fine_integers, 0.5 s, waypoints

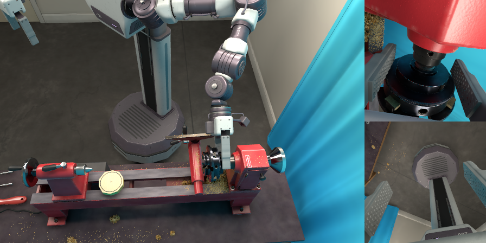R 445 10 432, 0 0 -100, 0 -100 0, 104. L 319 749 284, 62 61 -50, 35 36 86, 79. Camera 654 859 987, -44 -35 -83, -66 75 3
44510,975,43190,31408,17,-21,10399,31884,74907,28431,9283,22465,12863,7863

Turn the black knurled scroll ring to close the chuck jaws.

44592,910,43161,31405,17,-21,10400,31914,74953,28466,9242,22468,12932,5763
